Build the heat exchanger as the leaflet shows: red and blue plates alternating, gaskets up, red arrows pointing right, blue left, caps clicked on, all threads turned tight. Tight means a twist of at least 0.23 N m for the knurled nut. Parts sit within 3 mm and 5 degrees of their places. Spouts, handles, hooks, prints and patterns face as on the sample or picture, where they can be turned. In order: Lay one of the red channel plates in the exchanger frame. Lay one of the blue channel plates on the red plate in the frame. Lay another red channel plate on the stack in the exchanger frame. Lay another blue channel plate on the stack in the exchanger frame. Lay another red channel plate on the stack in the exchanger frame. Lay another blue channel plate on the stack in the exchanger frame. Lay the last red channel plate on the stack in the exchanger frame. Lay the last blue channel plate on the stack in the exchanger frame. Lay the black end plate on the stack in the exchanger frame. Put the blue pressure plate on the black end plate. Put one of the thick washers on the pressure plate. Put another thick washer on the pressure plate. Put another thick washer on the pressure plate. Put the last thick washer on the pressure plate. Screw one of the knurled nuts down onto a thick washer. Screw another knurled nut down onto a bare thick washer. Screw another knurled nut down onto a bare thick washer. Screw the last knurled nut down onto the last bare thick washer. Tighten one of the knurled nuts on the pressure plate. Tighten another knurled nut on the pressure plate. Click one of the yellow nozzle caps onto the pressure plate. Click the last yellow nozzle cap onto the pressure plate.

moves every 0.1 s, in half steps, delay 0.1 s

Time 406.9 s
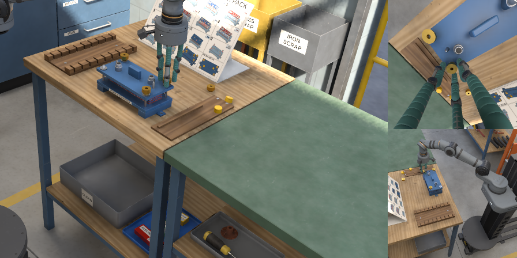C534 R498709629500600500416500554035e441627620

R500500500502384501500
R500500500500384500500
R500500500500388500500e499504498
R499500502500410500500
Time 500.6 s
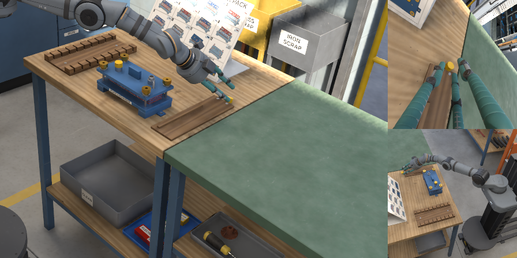C534 R548723642570566528557425534040e440659628

hold
hold
hold
hold
R507504504
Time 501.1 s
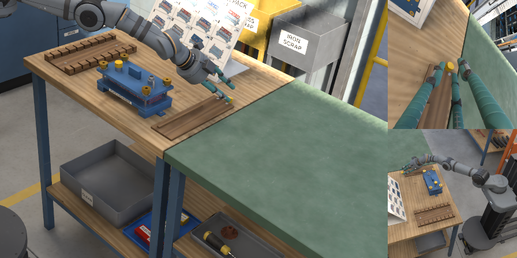C534 R549723642571565528556424534040e440659628

R515510507
R520518508
R523518507
R519514506
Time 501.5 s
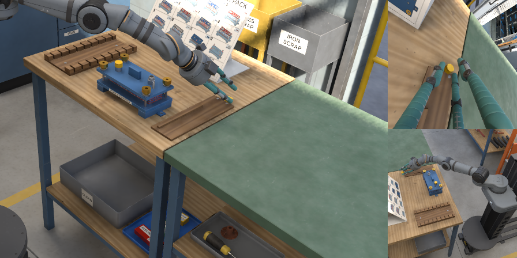C534 R551726643570565528556425534040e443661626

R498502506
hold
hold
hold
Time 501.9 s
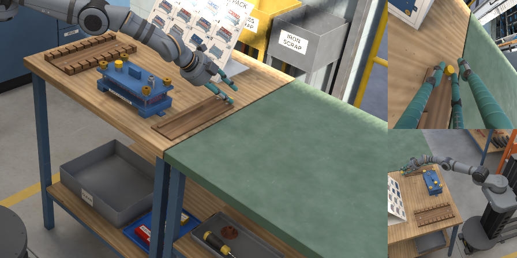C534 R551726644570565528556425534039e443662626

hold
R502500499
R505498497
R507498496
